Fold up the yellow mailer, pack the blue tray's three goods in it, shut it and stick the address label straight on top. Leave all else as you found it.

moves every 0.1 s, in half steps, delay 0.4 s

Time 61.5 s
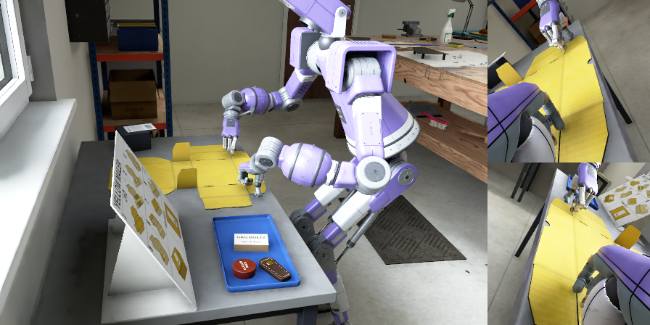C522 R492661667499599489495489401029t515516607i516577608m507543574r490540566e550623738 L509661588494599510545511412029t515485607i516423607m506457574r490460566e591626544

R503480497467500501500t502504498 L501478504530500515500t502495498
R503476495465500501500t502505498 L503476507532500515500
R503474495465500501500t502506497 L501474506532498515500t502494497
R504472491469500501500 L500472510528498512500
R506470483477500501500t502506497 L498468518521500509500
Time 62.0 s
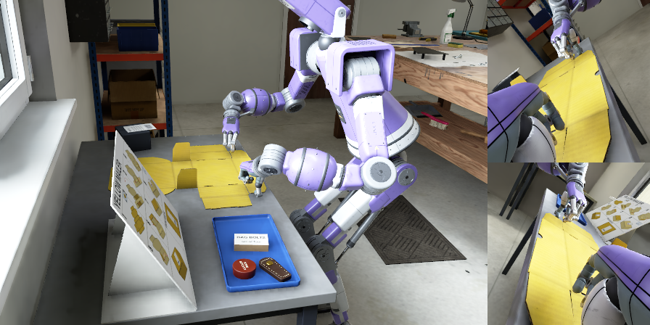C522 R492658667499596472495471404031t515514608i516577608m507543574r490540566e554624739 L509658588487596525543529414030t516486608i516423607m506457574r490460566e595626544

R508466471486500499500 L496466528511500504500t501496498
R510466463 L494466538
R511472457 L491472541504500501500t501500500
R510478455t501499501 L491478543t501502501
R508484453498502500500t501497501 L490484545t501503501
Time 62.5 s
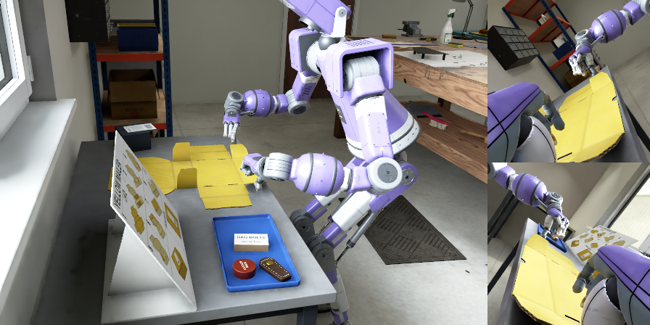C522 R492651666497587451496451413027t516518606i516577608m507543574r490540566e559626737 L509651589477587544540549422026t516481606i516423607m506457574r490460566e599627547

R507498450500504500500t501496502 L485498548500496500500t501504502
R503512447502506500500t501495502 L481512551498494500500t501505502
R501526449504514499500t500492502 L479526549495486497500t500508502
R501524449507522497500t499495501 L479528549493478494500t499507501
R503528456513530499500 L485528542491470494500e509524545
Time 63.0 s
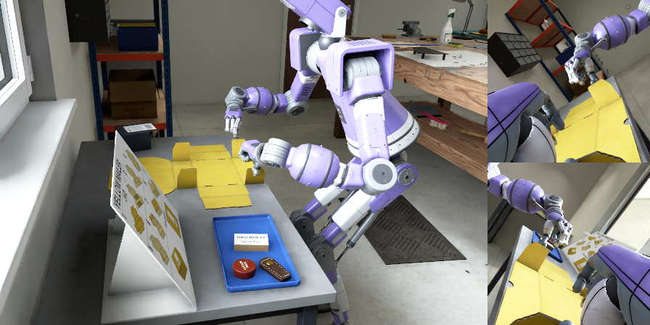C522 R495643657497586449496449414023t517522604i516577608m507543574r490540566e557626736 L507643598477586546539551424023t516478605i516423607m506457574r490460566e596628548

R502532464515534497500 L487530534490466492500t499502500e513528554
R499534469515536497500e536528457 L486534526488462491500t499501500
R496534479515536495500e538530449 L488534518488464489500
R495534485513534495500 L489534512488466489500t499500500
R494532490513532495500t499500500 L492532507490468490500
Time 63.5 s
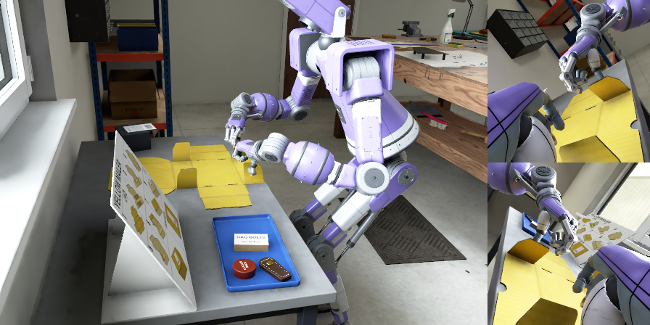C522 R495649644490590457479456413030t516515607i516577608m507543574r490540566e558631730 L502649610473590536555544429030t517485607i516423607m506457574r490460566e594633555

R497520495509520498500t499501500 L494518501495480495500t500499499
R498506500t499501499 L498506500
R499492506500498500500t500501499 L501492494498502500500t500499499
R497480514500494500500 L503480488498506500500t500499499
R497468524502488500500 L505466477498510500500
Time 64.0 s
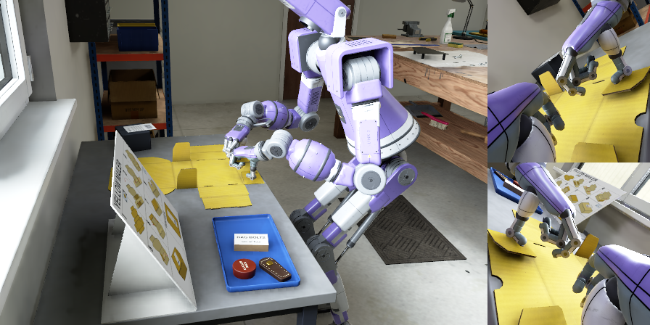C522 R494657639485595472452468418030t516515607i516577608m507543574r490540566e567638718 L500657613474595519577532445030t515485607i516423607m506457574r490460566e598640571

R495460534502484500500 L509462467500516500500
R494464548500480500500 L514466454500522500500
R491474559500476500500 L517474442498526500500e493468427
R480482573504474499500e464456562 L512480427497526497500t500501500e489462426
R470482583509474498500e456454554 L506482413495526495500e484456425
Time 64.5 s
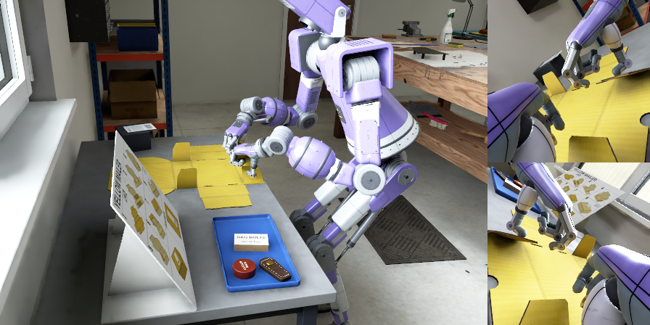C522 R493653643485595473456469416028t516517607i516577608m507543574r490540566e565637720 L500652610475595519575531442027t516483606i516423607m506457574r490460566e597639568

R459484587511476496500 L499484402492524490500e473452427
R449484591515476495500 L490484394488522489500e463452435
R439498585515478495500 L479498397486520489500
R431516573515480497500 L469516405488520491500
R427542552513484497500 L455542423489518494500
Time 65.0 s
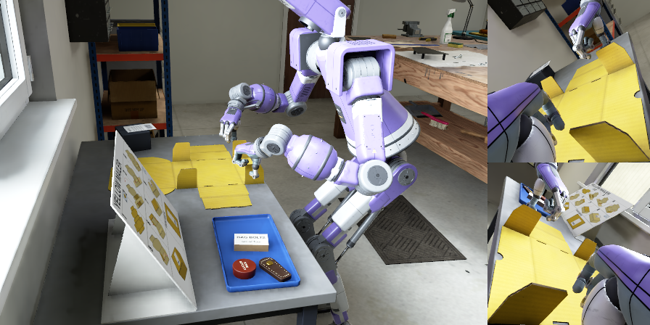C522 R490647658491596473472472408028t516517607i516577608m507543574r490540566e556627735 L504647595481596521563529427028t516483606i516423607m506457574r490460566e594630550

R424558537511486498500 L447558435491514494500
R438558523506490499500 L452558455495510497500
R453544517506494501500 L464544468496506499500
R478522507504498501500 L483522484496504499500
L493508494
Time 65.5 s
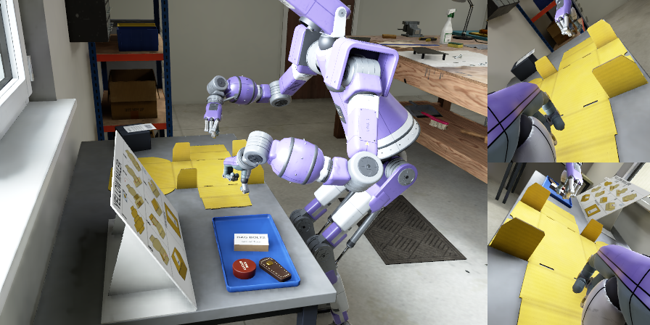C522 R474649679498599484490484402028t516517607i516577608m507543574r490540566e540618739 L498649569492599514550516415028t516483607i516423607m506457574r490460566e582621538

hold
R500500500
R500502500 L500502500
R500510500502500500500 L500510500498500500500
R500520498504500501500 L498520502
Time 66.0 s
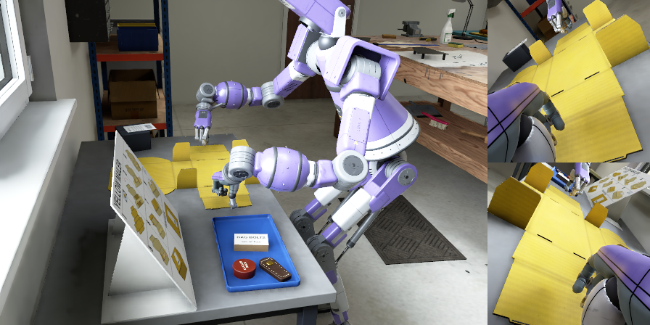C522 R464658682500599488495488401028t516517607i516577608m507543574r490540566e532618734 L490658562495599511545512411028t516483607i516423607m506457574r490460566e573620540

R501520496 L497520503498500500500
R501514494 L499514504
R502508492 L498508508
R502506490 L497506512
R503506488t501500500 L497506512500500498500t501500500
R502504490498500500500 L498504510502500498500
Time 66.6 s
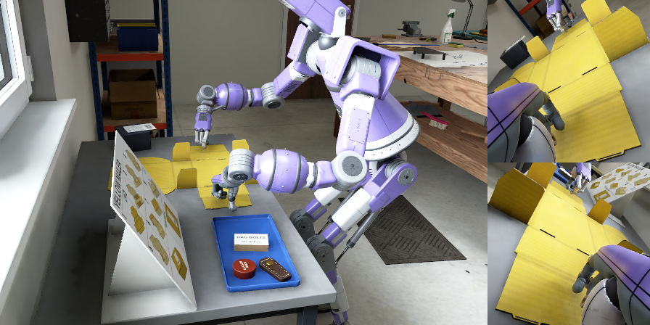C522 R464661682499599489495489401028t516517607i516577608m507543574r490540566e532619733 L490661562495599510545511411028t516483607i516423607m506457574r490460566e572621541

R502500492488500499500 L500500508509500504500
R503494495480500500500 L501494506519500508500
R503488497473500500500 L501488504526500512500t502497499
R503482497469500501500t502503499 L501482504528500514500
R503478497467500501500 L501478504530500515500
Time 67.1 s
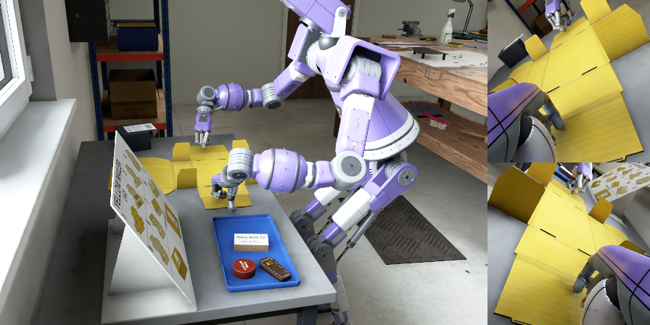C522 R465661681499600490495490401029t515516607i516577608m507543574r490540566e532619732 L489661563495600509545510411029t515484607i516423607m506457574r490460566e572621541

R503476497465500501500t502504498 L501476504532500515500t502496498
R503474495465500501500t502505498 L501474506532500515500t502495498
R504474491469500501500 L500474510528500514500
R505474485480500500500t502505498 L499474516519500508500
R504476480488500499500 L498476520511500504500t501496498
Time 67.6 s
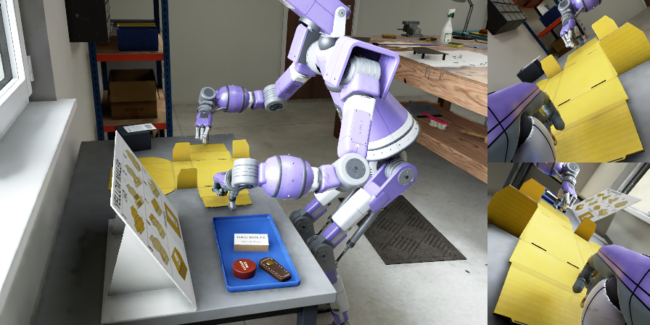C522 R465658681498596471495471404031t515514608i516577608m507543574r490540566e535621732 L489658564487596525543529414030t516485608i516423607m506457574r490460566e575623542

R506474473 L496474528
R507474467 L493474531
R508476463 L492476537t501500500
R508480465t501499500 L492480535
L495490523t501502501
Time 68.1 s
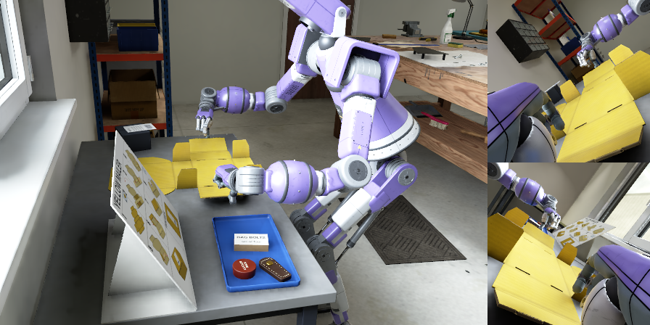C522 R465651680497587450496450413027t516518606i516577608m507543574r490540566e536623731 L489650565477587544539550422027t516483606i516423607m506457574r490460566e576625544

R501502494t500497501 L498502508t501502501
R498514510502500498500t500497501 L502514492498500498500t501503501
R496526520507500497500t500497501 L504526480495500497500
R495534522513500499500t501497501 L505534478489500494500t500503501
R496538518516500499500 L504538482486500491500
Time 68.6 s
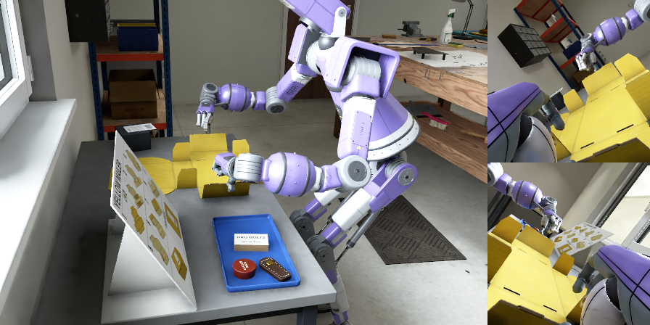C522 R466644673497586449496449414025t517520605i516577608m507543574r490540566e536623731 L488643571477586545539551423025t517480605i516423607m506457574r490460566e575625544

R497534512519500498500t501498501 L503534486484500490500
R498526510519500498500 L502528490484500490500
R498520510519500498500 L502520490483500492500
R497516512518500500500 L503516488483500492500
R497526505518500500500t500501500 L502526492483500492500t500499500
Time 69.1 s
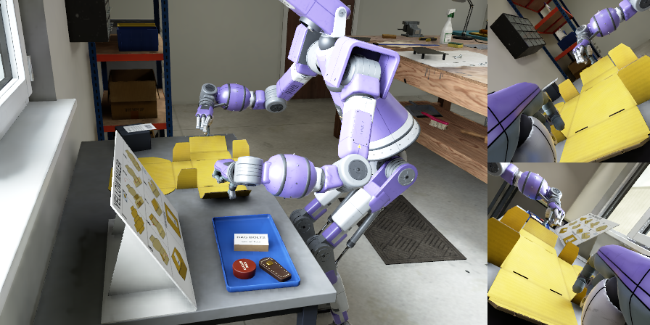C522 R465649678497590456495456410028t516517607i516577608m507543574r490540566e535622732 L489649566480590539541544420029t516484607i516423607m506457574r490460566e575624543

R498538498518500500500t499501499 L498536502483500492500
R501532488515500499500 L497534514487500493500
R504518480508500500500 L496518520493500496500
R506506475502502500500 L495506523
R506498475496502501500 L495498523503500503500
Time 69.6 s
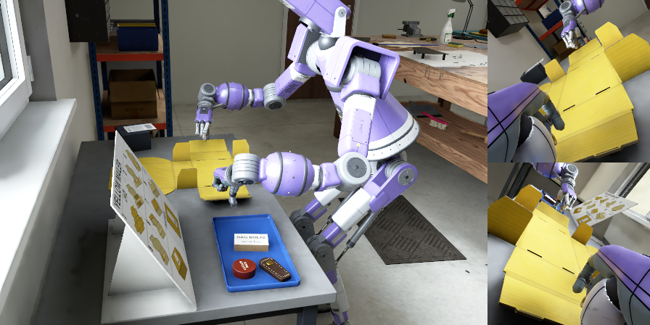C522 R465655681499596472495472404029t517516607i516577608m507543574r490540566e534620733 L490655563487596525543528414029t516484607i516423607m506457574r490460566e574622541

R501484484490500500500 L493484515509500504500
R495470493485500501500 L492470507513500507500
R496450491484500501500 L494450509515500507500
R504434482482500500500 L494434517517500508500
R508426473485500501500 L494428527513500507500
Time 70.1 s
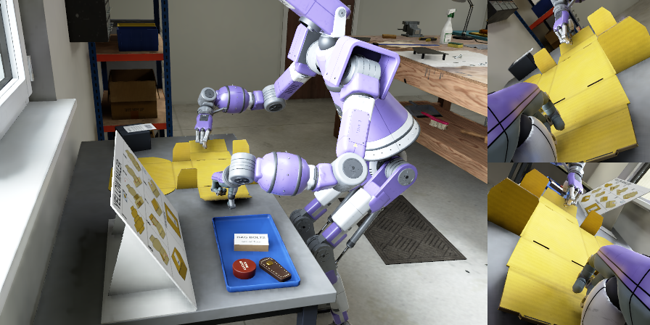C522 R465660676499598478495478403028t516517607i516577608m507543574r490540566e534621731 L489659568490597520544522413028t516483607i516423607m506457574r490460566e573623543

R508432465492500500500 L492430535507500504500
R508436453500500500500 L490436547500500500500t500500499
R510444445504500499500 L488444555495500497500
R514452437508500500500 L486452563493498496500
R514460434512502501500t500501500 L486460566491498494500
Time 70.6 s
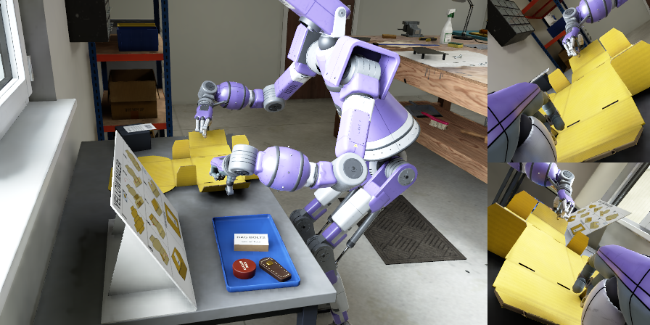C522 R466646672498594465495465406028t516517607i516577608m507543574r490540566e533621732 L487646572484594531542535416028t516483607i516423607m506457574r490460566e573623543

R512472435513508499500 L484472562491492494500t500499499
R508482444511512498500 L487482552491488494500
R503496486506506499500t501501499 L497496516493494496500
R496510528504496501500 L506508473496504499500r500501500
R487526569500492500500 L514526434500508500500
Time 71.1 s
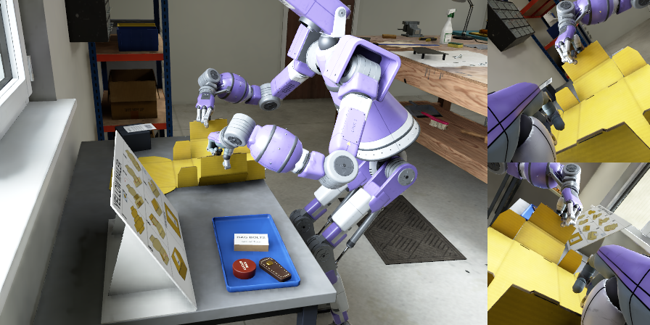C522 R468634660498595469495468405029t516516607i516577608m507543574r490541566e528619729 L484633584485595528543532416028t516484607i516423607m506457574r490460566e565621543

R482536590498492500500 L521538411502508500500
R483524597496492499500 L523524405504506501500
R484504591494492499500 L524502409506506501500t500501500
R490476563496494499500 L519476439504506501500
R498462538500492500500 L514462464500508500500
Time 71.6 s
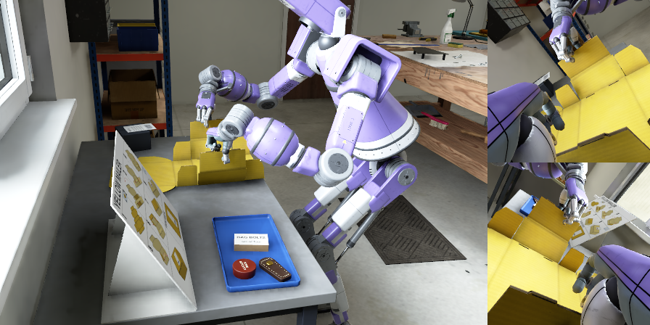C522 R468633658498597475493475403028t516517606i516577608m507543574r490540566e526618729 L484633585488597522545525414027t516482606i516423607m506457574r490460566e564620542

R503470515 L507470487
hold
hold
hold
R504500482502502500500t499494505i499505505 L491500504498502500500t501495500i501505500
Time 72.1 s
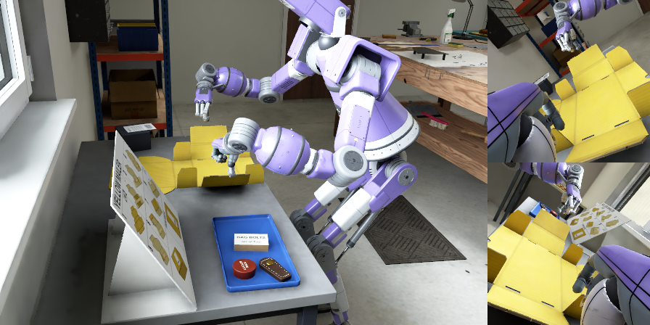C522 R466632677500596472499472404027t516518606i516577608m507543574r490540566e528613736 L489632567488596525540528413028t516483606i516423607m506457574r490460566e570615536

R510502461506504501500t499490512i499511513 L483502511496502499500i501510500
R516504438510506502500t499487516i499514516 L473504519494502499500i501505500
R521504421514508501500t498483513i500516512 L466506523492504498500t500498500i500505500
R523504411516508501500t499482506i500515504 L462506524492504500500i500503500
R523504411516508501500t502485500i501511499 L462506524492504500500t500499500
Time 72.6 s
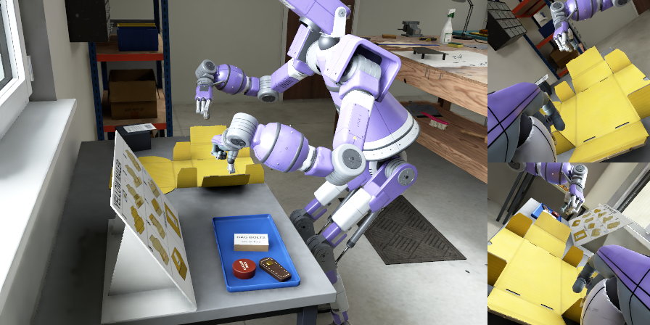C522 R466630676500596473499473404032t516515609i515580611m507543574r490540566e528613737 L488630567489596524539527412024t516481606i517426608m506457574r490460566e569615535

R523504413514508501500t501492498i501506498 L464504525492504498500t500496500
R523504413514508503500t500496499 L464504525490504498500t500497500
R523506413514508503500 L462504524490502500500t500498499i500503499r500499499
R525512415514508503500 L462506524492502500500t500499500i500500501r500499500
R520530427512508501500 L462506524492504498500t500499499i500502499
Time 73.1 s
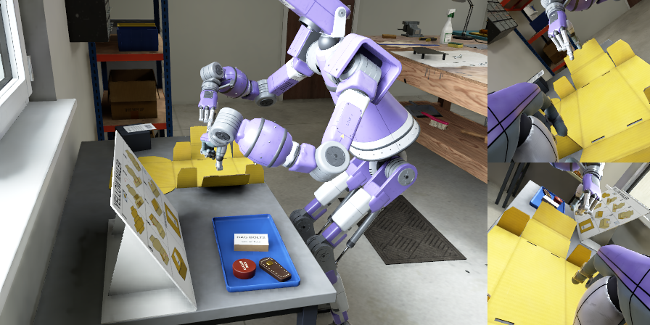C522 R472632655497599487493487401068t516490624i515603625m507543574r490540566e524615730 L479632573491598518536520409017t517477607i517433608m506457574r490460566e559614539

R515554442510506500500 L462506526490504498500t501499500i500499500r500500501
R507572469 L464504525490504500500i500499500
R504582489 L463504527492504500500
R502584500 L464504525492504500500
R500576502500500502500 L464506525492504500500
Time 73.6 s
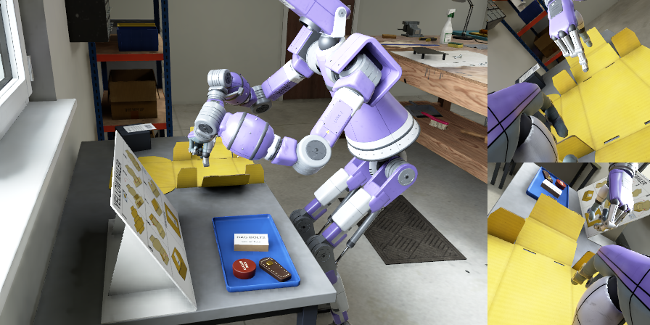C522 R477636635495600499486499401070t515488623i516601625m507543574r490540566e517619716 L470633579493599510533512406013t517474606i517435607m506457574r490459566e548612544

R500554500 L462506524490504498500
R500532500 L464508523492502498500
R500520500 L473518519494502501500
R502522502i499506498 L483530513496502501500
R500526502 L491534504
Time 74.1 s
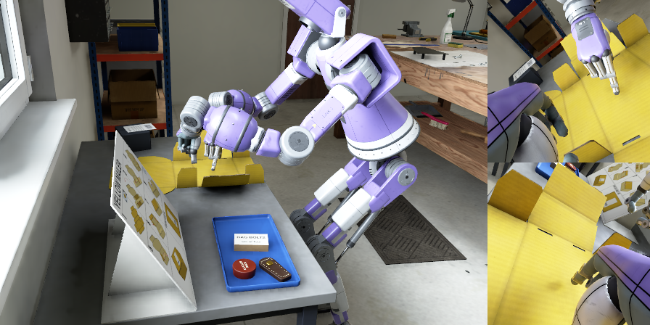C522 R478656632495600501485500401070t515488623i516601625m507543574r490540566e523625714 L460635585494600503530504405013t518473606i517433608m506457574r490460566e537608551

R500530502i500507498 L496528501
Rt501502501i500507498
Rt501503501i500508497 L496506499
Ri501507497
Rt501504502i501506498
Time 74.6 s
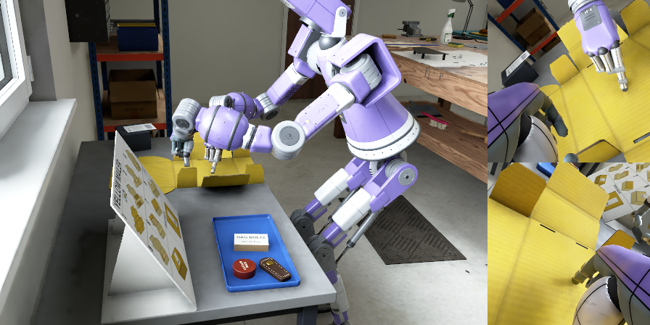C522 R478658632494600499485498401072t514486622i515602625m507543574r490540566e524626714 L455640589495600499528500404013t518473606i517433608m506457574r490460566e532606556

R501528504t501505502
hold
Rt501506502 L496502499
Ri501502499
Rt502507502
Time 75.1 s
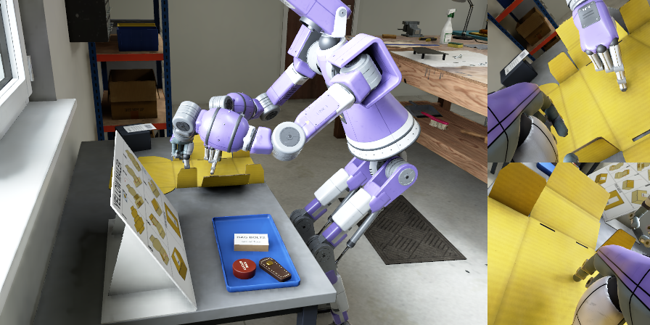C522 R478658632494600500485499401076t515485622i515608623m507543574r490540566e524626713 L455641589495600499528500404013t518473606i517433608m506457574r490460566e532607557

Ri502501500 L496502499
Ri502500500
Rt502508503i502499501
hold
Rt501509503i501498501 L498502500
Rt501510503i501498501
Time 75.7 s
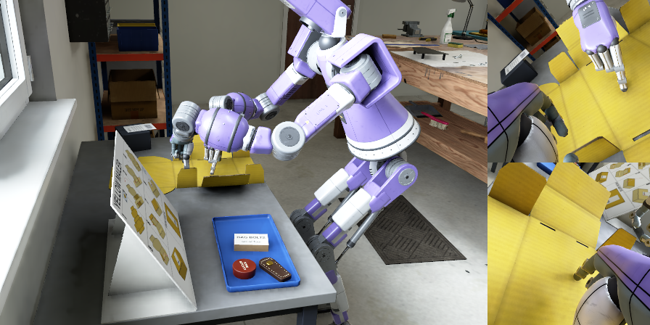C522 R478658632494600501485500401076t515485622i515608622m507543574r490540566e524626713 L455641589495600499528500404013t518473606i517433608m506457574r490460566e532607557

Ri501497501 L498512500t500495500i501505500
L496530499
Rt502510503i501496501 L496540499i500505500
Rt502511503 L496536499i500505500
Ri501495502 L498524500t500499500i500505500
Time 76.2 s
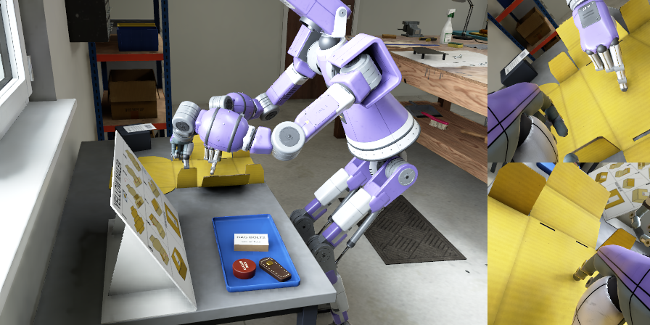C522 R478658632494600501485500401075t515486622i515608623m507543574r490540566e524626713 L455641589495600499528500404013t518473606i517433608m506457574r490460566e532607557

Ri501494502 Lt500498500i501505500
Rt502512504i501492503 Lt500497500i501505500
Rt502513504i501490503 Lt500496500i501505500
Ri501488504 Li500505500
Rt502514504i501487504 Lt500500499i500501499
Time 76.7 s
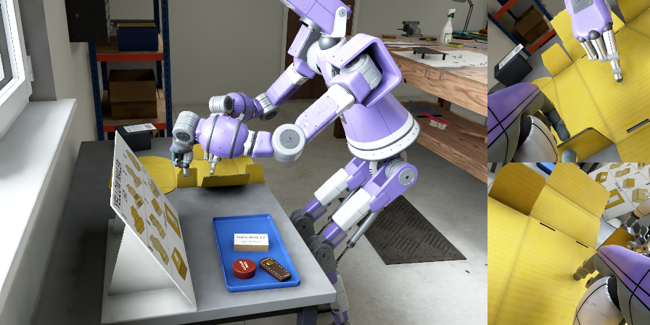C522 R478658632494600501485500401075t515486622i515608622m507543574r490540566e524626713 L455648588495600499528500404004t518468606i518441608m506457574r490460566e533609558

Ri501486504 Lt501497497i501503497m500500498r500500498
Rt502515504i502485504 Lt501492495i502507494m500500497r500500497
Ri502484504 Lt501488494i502510494m500500497r500500497
Ri501485504 Lm500500497r500500497
Rt501516505 Lt501488494i501510494m500500497r500500497
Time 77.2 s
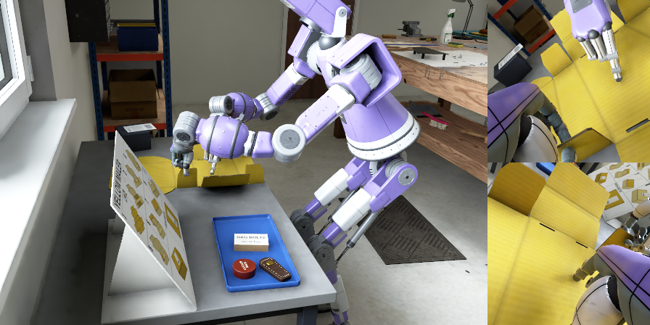C522 R477658632494600500485499401075t515486622i515607623m507543574r490540566e524626713 L455649588495600499528500404000t517465606i519447608m506457574r490460566e533609558

L496502499m500500497r500500497
Rt502517505 Lm500500497r500500497
Lm500500497r500499497
Rt502518505
Lm500500497r500499498
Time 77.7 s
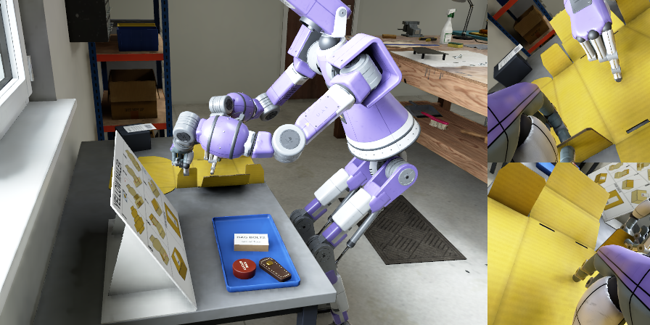C522 R477658632494600500485499401074t515485622i515606623m507543574r490540566e524626713 L455649589495600499528500404000t517463605i519448606m506456570r490460562e533609558

hold
Rt502518505
Lm500499498r500499499
Rt502519505
Ri502485504
Rt502519504 L502500498498500502500
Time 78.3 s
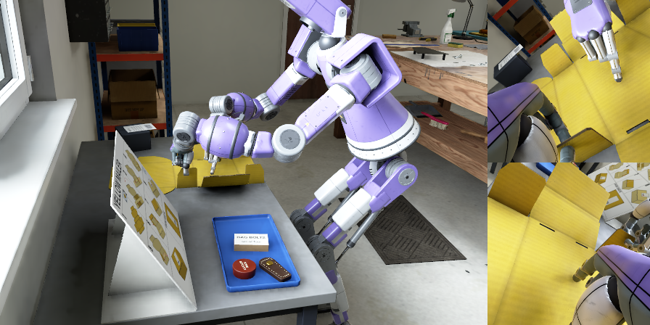C522 R478658632494600500485499401074t515486622i515606623m507543574r490540566e524626713 L455649589495600499528501404000t517463605i519448606m507456565r490458557e533609558

Rt502520504 L510494500497500505500
L523490505496500511500
L535488510495498515500
L544490516494500517500
Ri501485504 L546496516496500518500
Rt502521505 L546504516496500518500
L546512514494500517500
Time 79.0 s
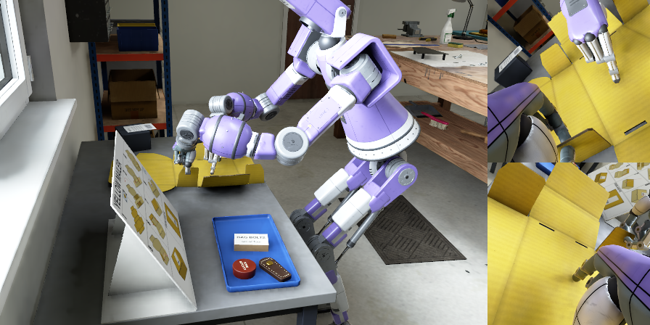C522 R477658632494600501485500401074t515486622i516606623m507543574r490540566e524626713 L457647589490599497528500404000t517463606i519448607m507455563r490457556e536611556

Rt501522505i500485504 L546520512494500517500
L547528510494500517500
L543536509494500517500
L537540508494500517500
L530538504495500513500
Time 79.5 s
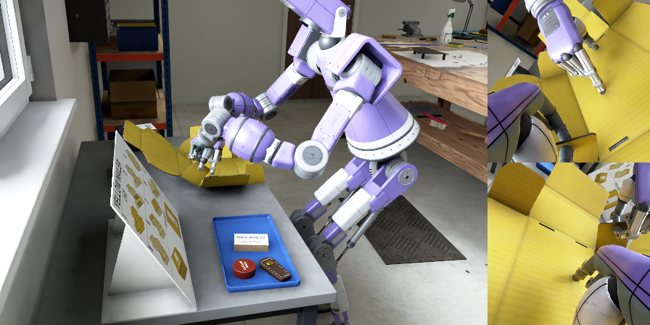C522 R477658632494600500485500401074t515486623i516606623m507543574r490540566e524626713 L467646593473596492529500404000t516463605i519448607m507455563r490457556e550619550

L518532502496500509500
L508524502497500505500
Rt502521505
hold
Rt503521505 L498510498
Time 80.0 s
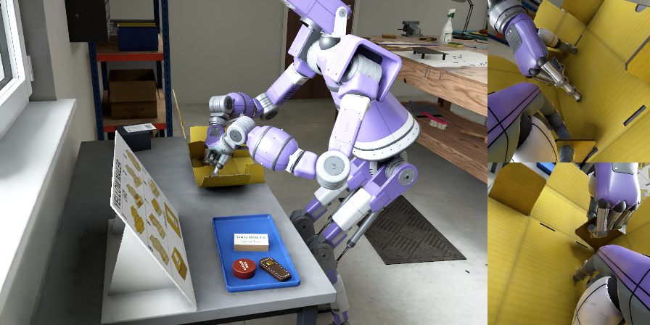C522 R478658632494600501485500401073t515487623i515607623m507543574r490540566e524626713 L477651595458590488529500404000t517463605i519448606m507455562r490457556e565624547

hold
Rt503520505
hold
Ri502485504
Rt503519505
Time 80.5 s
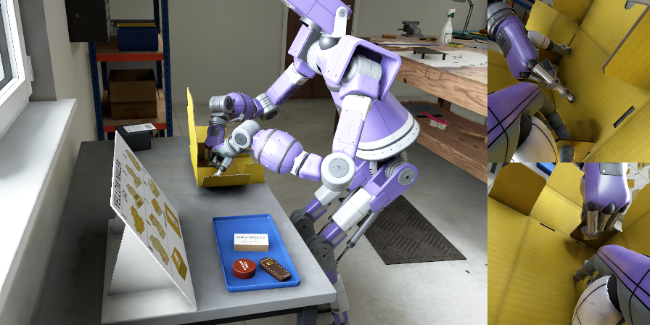C522 R478658632494600501485500401072t515487623i515606623m507543574r490540566e524626713 L478653595455588487529500404000t517463605i519448607m507455562r490457556e568625547

hold
Rt502519504 L497510497500500498500
hold
Rt502518504
Rt502519504 L496502499500500500500
Ri501485504
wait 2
Rt502520504
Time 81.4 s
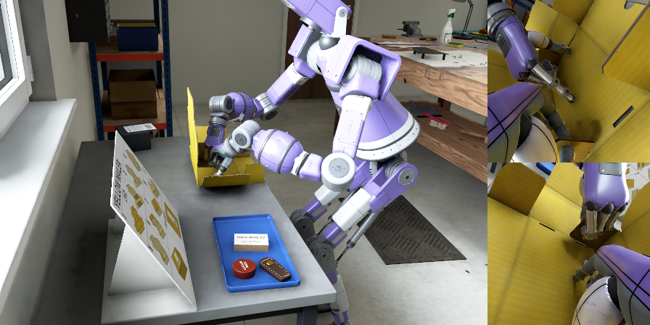C522 R478658632494600501485500401073t515487623i515606623m507543574r490540566e524626713 L478653595455588487528500404000t517463605i519448607m507455561r490457556e568625547

L498502500500500500500
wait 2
Lt503488494i503512492
Rt502521505 Lt503489495i503512493
Lt501495498i501506497
Lt500500499i500500499
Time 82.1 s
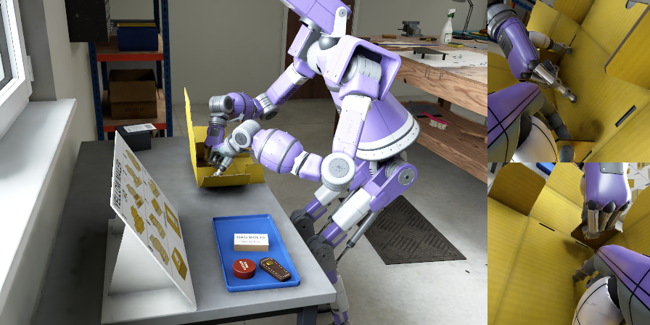C522 R477658632494600501485500401073t515487623i516606624m507543574r490540566e524626713 L478652595454588487528501404000t517463605i519448607m507455562r490457556e568625546

Ri500485504 Lt500501500i500499500
Lt500502500i500498500
Lt500502500i499497500
Lt500503500i499496500
Lt500510500i498489500m500500502r500501504
Lt500511501i498488500m500501508r500502506
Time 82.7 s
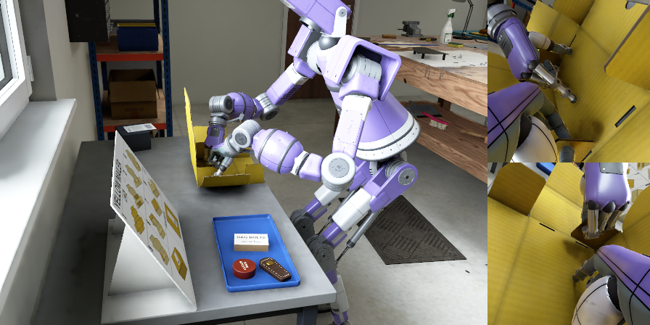C522 R478658632494600501485500401073t515487623i515606624m507543574r490540566e524626713 L478652595454588487528501404000t517464606i519448607m507455562r490457556e568625546

Lt501509502r500502507
Rt502520504 Lt500503500m500501510r500501505
Lt501499500i500499501r500500504
Lt500496499
L500492500500500498500
